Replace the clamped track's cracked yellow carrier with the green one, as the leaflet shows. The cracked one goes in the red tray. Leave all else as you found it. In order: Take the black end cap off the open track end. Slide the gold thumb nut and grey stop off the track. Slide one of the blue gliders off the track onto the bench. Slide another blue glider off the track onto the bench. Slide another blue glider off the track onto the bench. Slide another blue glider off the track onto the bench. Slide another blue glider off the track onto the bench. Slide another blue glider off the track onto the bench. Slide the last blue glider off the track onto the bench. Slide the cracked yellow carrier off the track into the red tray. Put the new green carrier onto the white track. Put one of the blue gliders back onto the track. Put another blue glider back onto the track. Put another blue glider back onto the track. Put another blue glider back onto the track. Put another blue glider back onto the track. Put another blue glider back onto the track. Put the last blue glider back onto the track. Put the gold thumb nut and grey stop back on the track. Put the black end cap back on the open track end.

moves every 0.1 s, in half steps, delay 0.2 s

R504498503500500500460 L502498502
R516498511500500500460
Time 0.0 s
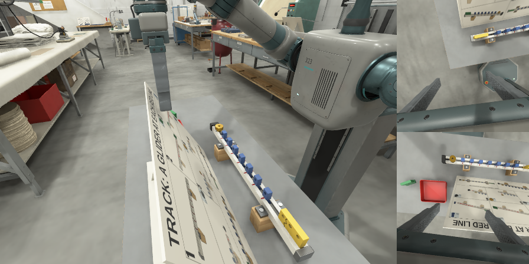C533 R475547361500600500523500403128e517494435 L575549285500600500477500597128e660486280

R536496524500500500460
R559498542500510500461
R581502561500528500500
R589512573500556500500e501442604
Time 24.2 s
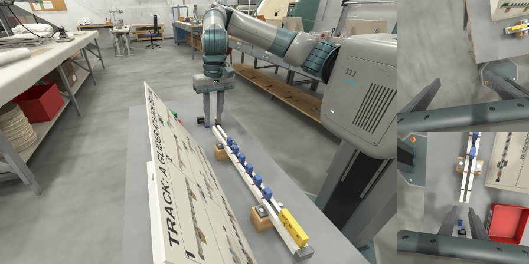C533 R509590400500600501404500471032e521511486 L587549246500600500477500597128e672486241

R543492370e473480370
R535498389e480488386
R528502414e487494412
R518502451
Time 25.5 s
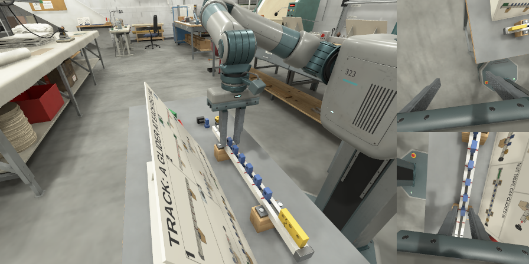C533 R519588368500600500404500471032e513504451 L587549246500600500477500597128e672486241

hold
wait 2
R495498525
R488498551
R477498585
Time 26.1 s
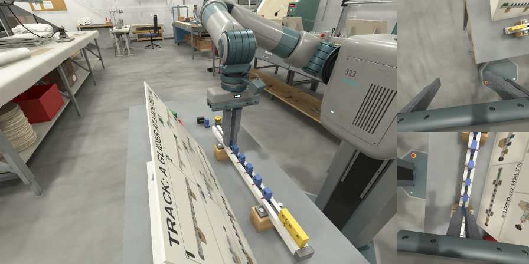C533 R519588368500600500404500471011e513504451 L587549246500600500477500597128e672486241

R470498608
R465498622e523516619
R467498622e530516616
R470498606e530512602
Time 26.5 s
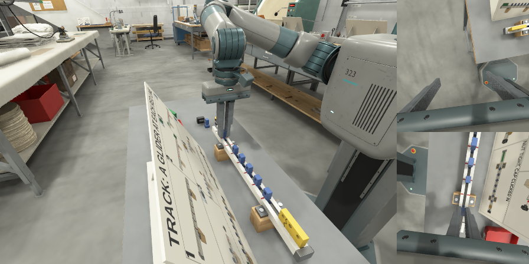C533 R515588382500600500404500471011e515506463 L587549246500600500477500597128e672486241

R472500588
R459508569
R442520554
R425532546
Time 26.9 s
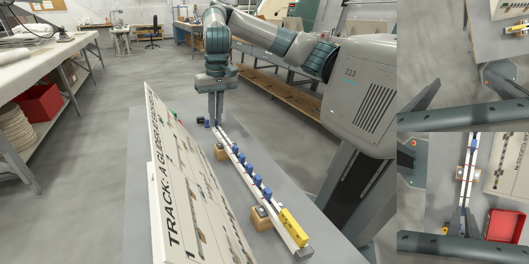C533 R509588399500600500404500471011e520509482 L587549246500600500477500597128e672486241

R422540541
R438544532
R463546521
R484538511
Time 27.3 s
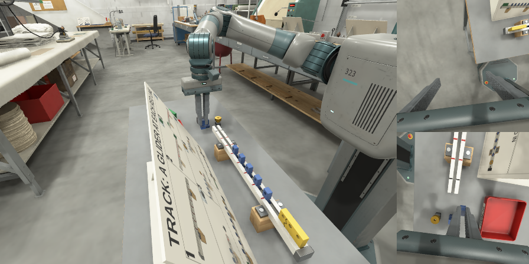C533 R497594407501600500404501471011e520514487 L587549246500600500477500597128e672486241

R495528505
Re498504500
hold
hold
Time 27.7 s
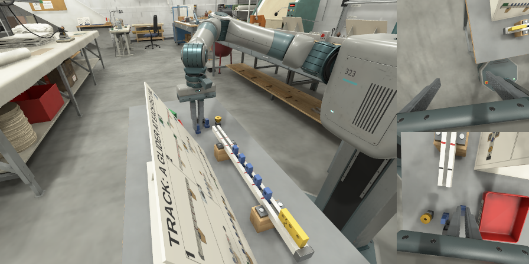C533 R494600409500600500404500471011e519519489 L587549246500600500477500597128e672486241

hold
R502500500500500500521
hold
hold
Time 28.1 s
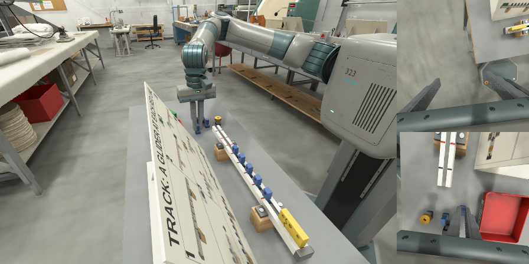C533 R494600409500600500404500471011e520519489 L587549246500600500477500597128e672486241

hold
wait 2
R502476502
R504452499
R517430479
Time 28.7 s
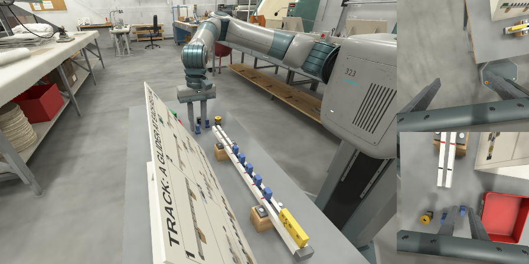C533 R494601408500600500404500471032e519519488 L587549246500600500477500597128e672486241

R534428454e497454463
R550446422e486456438
R563470402e478462418
R571488392e474470405
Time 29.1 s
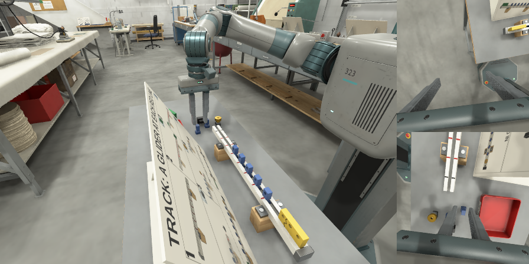C533 R497590404500600500404500471032e520514487 L587549247500600500477500597128e672486241

R573494390e475472399
R575496391e478476396
R573496390498500500500e481478390
R566500387e484482387
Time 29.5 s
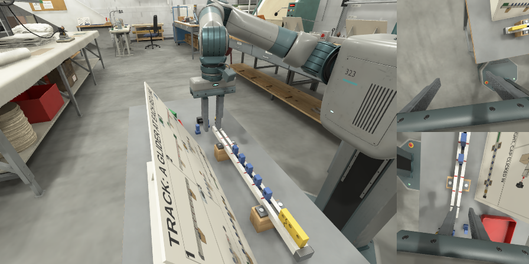C533 R508588386500600501404500471032e516508472 L587549246500600500477500597128e672486241

R557500387
R544504401
R532504425
R517502456
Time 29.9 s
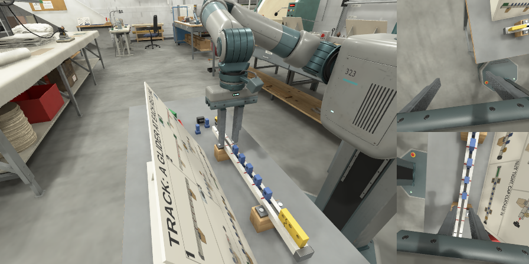C533 R519588367500600500404500471032e514504452 L587549246500600500477500597128e672486241

R508500481
hold
hold
hold
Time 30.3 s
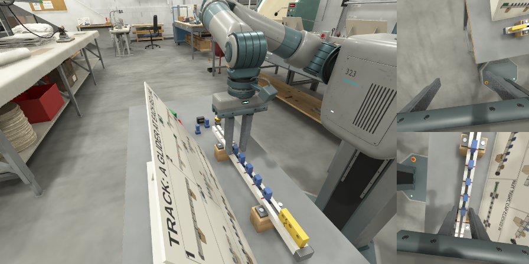C533 R522588359500600500404500471032e513504442 L587549246500600500477500597128e672486241

hold
R502498502500500500468
hold
hold
hold
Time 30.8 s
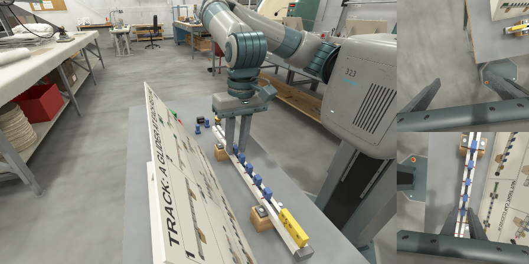C533 R522588359500600500404500471011e513504442 L587549246500600500477500597128e672486241

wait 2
R495498524
R488498549
R477498583
R470498606e507508606
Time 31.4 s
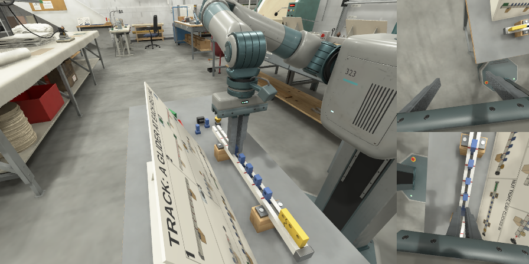C533 R521588360500600500404500471011e513504442 L587549246500600500477500597128e672486241

R465498622e515510619
R464498625e520512622
R467498624e525516619
R468498618e528518614
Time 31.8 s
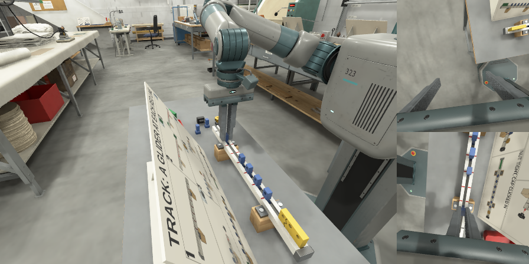C533 R516588377500600499404500471011e514505459 L587549247500600500477500597128e672486241

R473498605
R479500592
R500510580
R523522578
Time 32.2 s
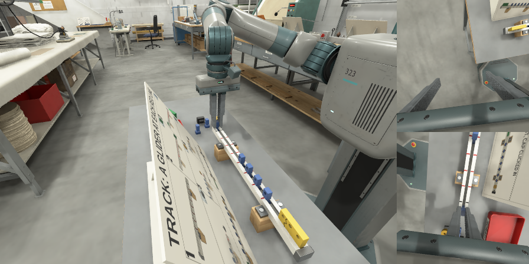C533 R511588396500600499404500471011e519508479 L587549246500600500477500597128e672486241

R541532580
R545536579
R537542560e523526556
R525546540e512524533
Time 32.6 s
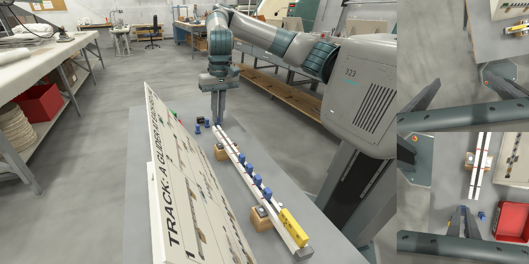C533 R514592409500600500404500471011e523512491 L587549246500600500477500597128e672486241

R513540517
R507530507
hold
hold
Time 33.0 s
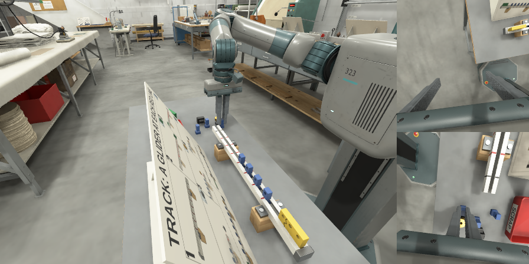C533 R518599416500600500404500471011e526516499 L587549247500600500477500597128e672486241

hold
hold
hold
R502500500500500500521
hold
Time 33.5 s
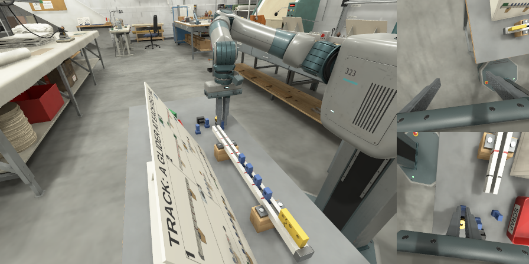C533 R518600416500600500404500471011e526517499 L587549247500600500477500597128e672486241

hold
hold
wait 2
R500476502
R500452498
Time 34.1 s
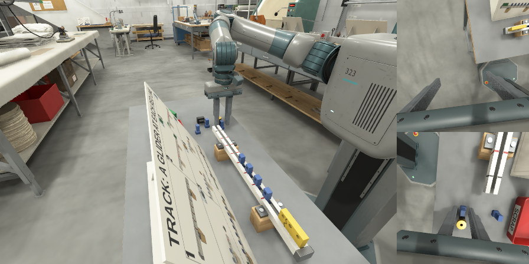C533 R518601416500600500404500471032e526517499 L587549246500600500477500597128e672486241

R501432474
R505428446e486450448
R508448412e468450414
R508470389e457458389
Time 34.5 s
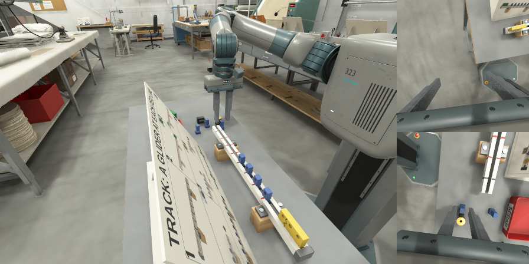C533 R518593414500600500404500471032e527515498 L587549247500600500477500597128e672486241

R509488375e450472374
R508494369e454476366
R510496369e461480368
R510498371e469484369
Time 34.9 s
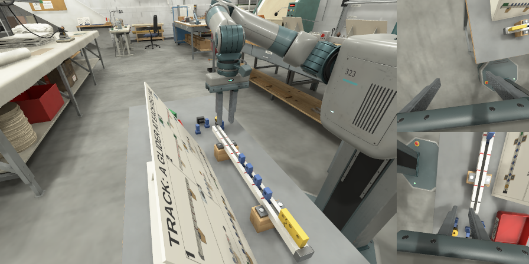C533 R519588395500600501404500471032e520507482 L587549246500600500477500597128e672486241

R510496371e475490371
R512496372e481494370
R516500373e487496371
R521502378e494500376
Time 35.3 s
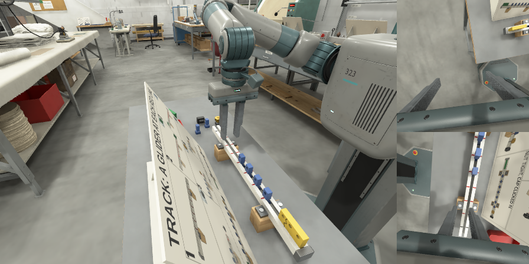C533 R520587370500600501404500471032e514503453 L587549246500600500477500597128e672486241

R523504398e499502396
R522504423
R515502456
hold
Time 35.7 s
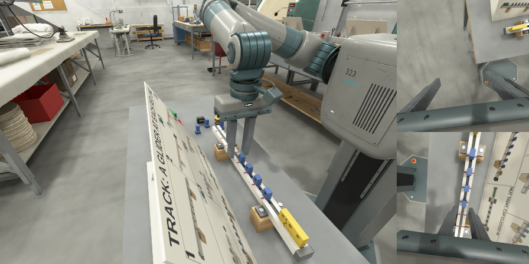C533 R524588352500600501404500471032e513503434 L587549246500600500477500597128e672486241

hold
hold
hold
hold
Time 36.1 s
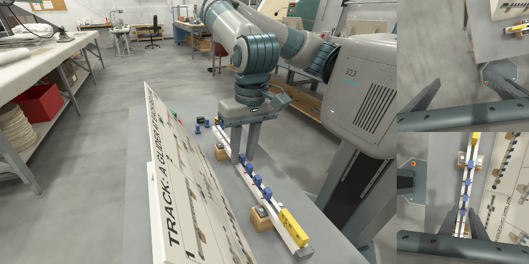C533 R525588349500600500404500471032e513503432 L587549246500600500477500597128e672486241

R502498502498500500468
hold
hold
hold
hold
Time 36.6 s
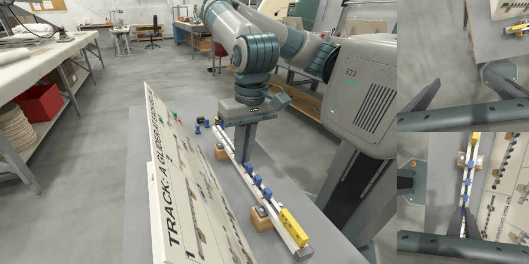C533 R525588349500600499404500471011e513503432 L587549246500600500477500597128e672486241

hold
R495498524
R489498547
R478498581
R471498604
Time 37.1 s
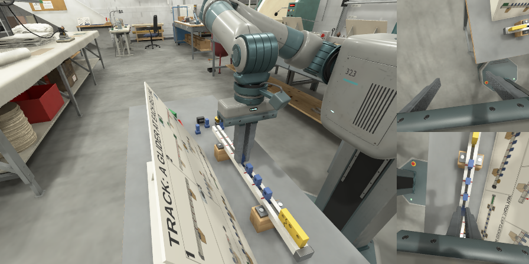C533 R524588350500600500404500471011e513503433 L587549246500600500477500597128e672486241

R466498620e505504617
R465498623
R466498626
R464498625
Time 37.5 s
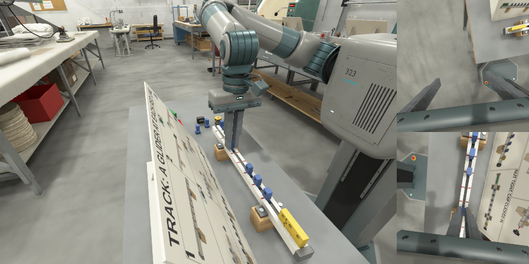C533 R518588370500600499404500471011e513505454 L587549247500600500477500597128e672486241

R467498624
R468498618e529516608
R471498602
R473502584
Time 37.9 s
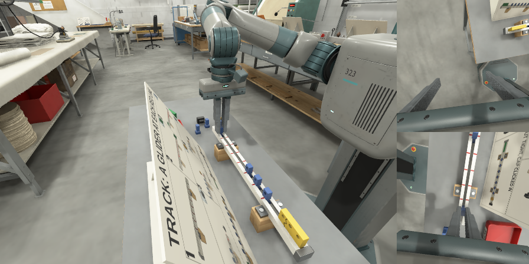C533 R513588388500600499404500471011e516507470 L587549246500600500477500597128e672486241

R452516554
R430532525
R423552507
R435562499
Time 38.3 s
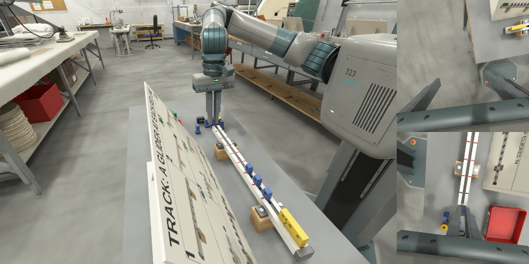C533 R507589401500600499404500471011e520510484 L587549247500600500477500597128e672486241

R461554500e486526489
R484536501
R498518502
hold
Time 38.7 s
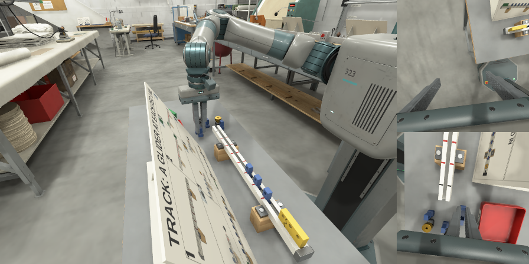C533 R496599401501600500404501472011e517517482 L587549246500600500477500597128e672486241

hold
hold
R502500502500500500521
hold
hold
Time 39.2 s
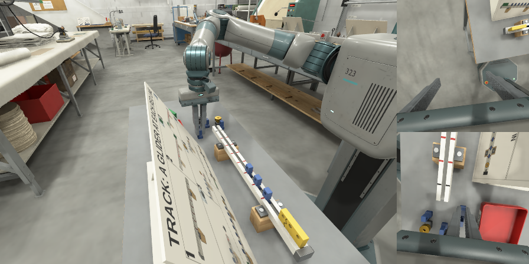C533 R496600401500600500404500471011e517517482 L587549246500600500477500597128e672486241

R502498500
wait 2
R502474502
R504452499
R515430476
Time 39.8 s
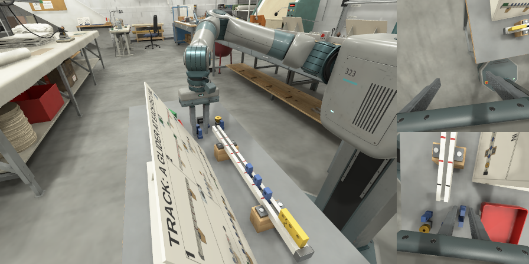C533 R496601401500600500404500471032e517517482 L587549246500600500477500597128e672486241

R530430451
R547446420
R557470399e482464409
R563488388e479470394
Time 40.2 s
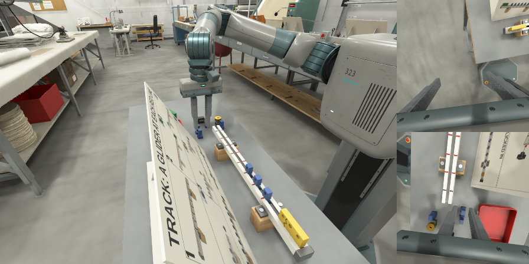C533 R500589394500600499404500472032e517511477 L587549247500600500477500597128e672486241

R566496385e480474386
R568496385e485480385
R568498387e489484383
R568496387e494486380
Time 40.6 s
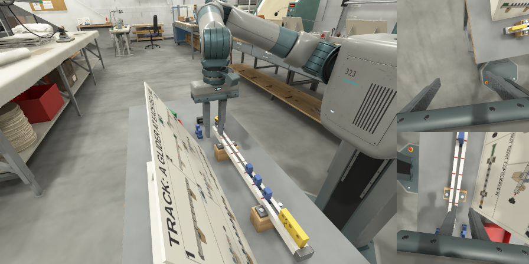C533 R511588375500600500404500471032e514506458 L587549246500600500477500597128e672486241

R566496385e498488377
R560500384e503492374
R554502384
R543504400
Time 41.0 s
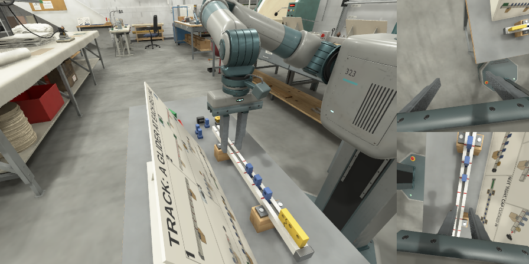C533 R520587357500600500404500471032e513503443 L587549246500600500477500597128e672486241

R532502423
R517502455
hold
hold
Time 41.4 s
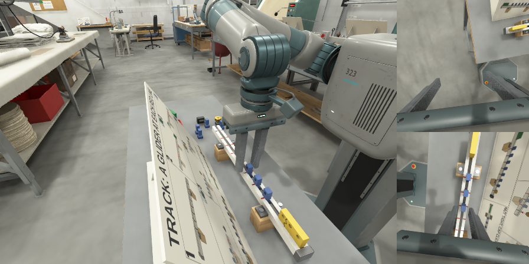C533 R527588341500600500404500471032e514503425 L587549246500600500477500597128e672486241

hold
hold
hold
R502498502500502500468
hold
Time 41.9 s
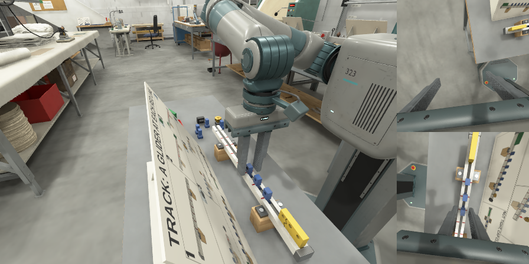C533 R527588339500600500404500471032e515504422 L587549246500600500477500597128e672486241

hold
hold
hold
hold
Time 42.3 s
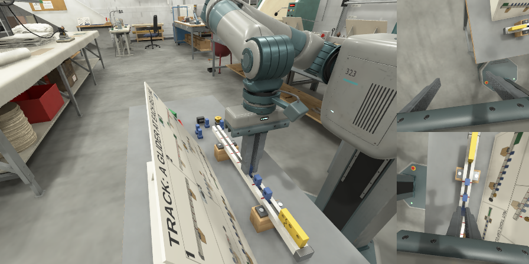C533 R527588339500600500404500472011e515503422 L587549246500600500477500597128e672486241

R495498524
R489498547
R478498579
R471498602
R468498618e494500613
R467498624e498504620
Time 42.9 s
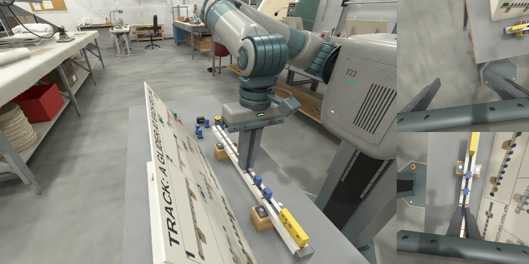C533 R526588345500600500404500472011e514503428 L587549246500600500477500597128e672486241

R465498623e505504619
R465498623e508510620
R465498623e515512619
R467498624
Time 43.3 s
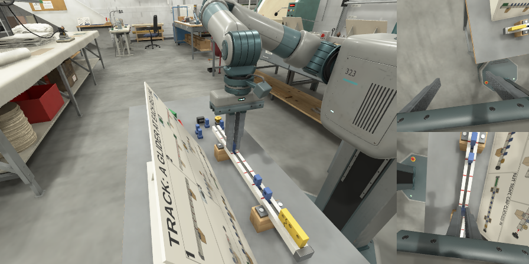C533 R519588367500600499404500472011e514504454 L587549246500600500477500597128e672486241

R467498622
R468498616
R472498600
R483502586e525514577
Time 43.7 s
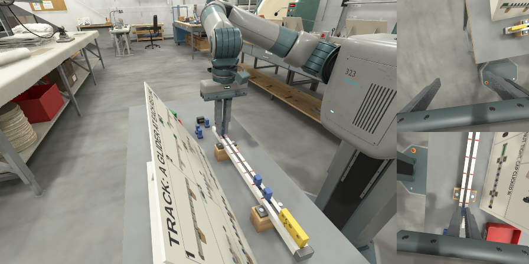C533 R514588385500600499404500472011e516506470 L587549246500600500477500597128e672486241

R516516571e524512562
R549532561e521514555
R564550548e512524541
R556558536e504530529
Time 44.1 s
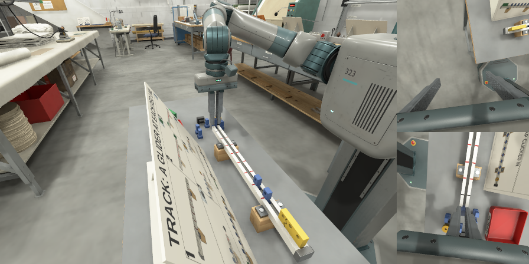C533 R511589401500600499404500472011e521509485 L587549246500600500477500597128e672486241

R534554521e497528514
R516538509
R507520504
hold
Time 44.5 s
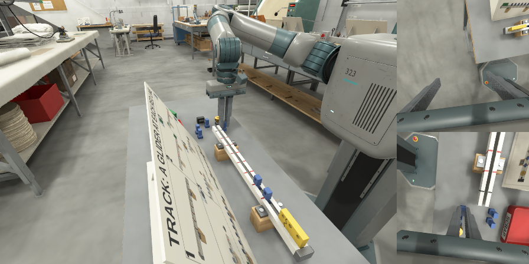C533 R520598407500600500404500472011e522514491 L587549247500600500477500597128e672486241

hold
R502500502500500500521
hold
hold
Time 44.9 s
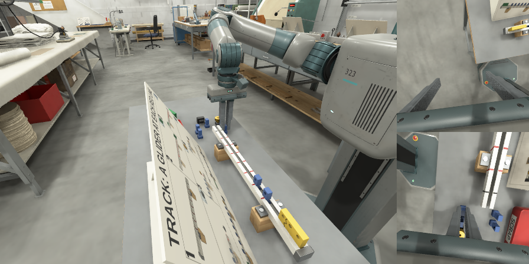C533 R520600408500600500404500472011e522515491 L587549246500600500477500597128e672486241

hold
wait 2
R502476500
R501452496
R503430474
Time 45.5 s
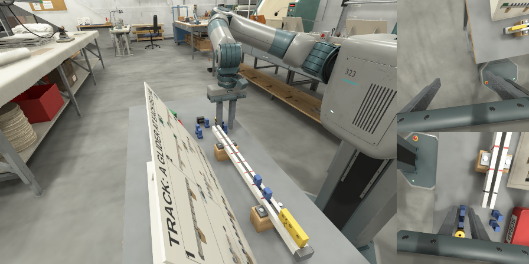C533 R520601408500600500404500472032e522515491 L587549246500600500477500597128e672486241

R507428446
R512448413e475452411
R512472388e466458385
R515490375
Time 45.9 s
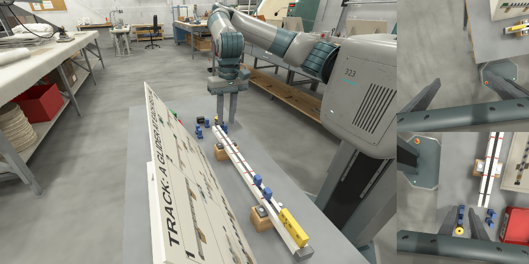C533 R521590402500600500404500472032e521508484 L587549247500600500477500597128e672486241

R514496370
R516496371
R516496373e480490367
R516496373498498502500e486492369
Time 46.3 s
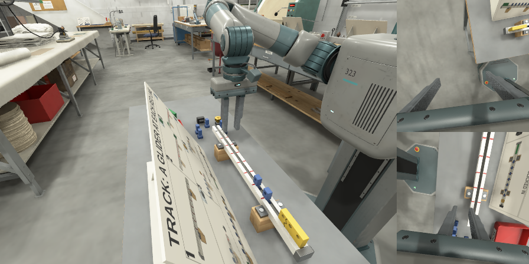C533 R522588384500600501404500472032e517504467 L587549246500600500477500597128e672486241

R514498372e494494368
R514498370e498500369
R516498371e504504370
R520498371e509508373
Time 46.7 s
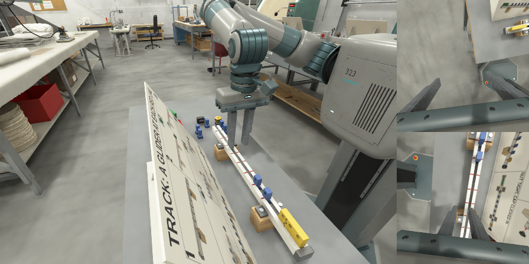C533 R525587362500600501404500472032e514502444 L587549246500600500477500597128e672486241

R525502378e514510378
R524504399
R522502423
R513500456
